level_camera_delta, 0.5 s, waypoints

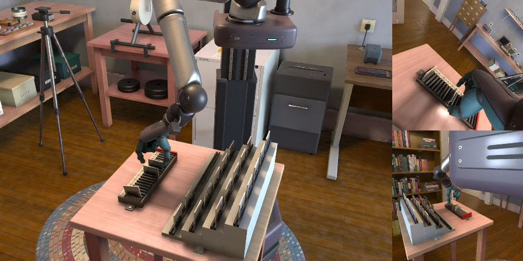R -115 634 895, 0 100 0, -98 0 19, 34, tips 15 13 124, 15 80 126, 6 44 67, -10 41 58, -22 41 53. Base. Camera 720, 1 51 86, 100 -2 0

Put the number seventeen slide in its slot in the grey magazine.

R562491437500406500499t500500500i500500500m500499506r500501507l500499505
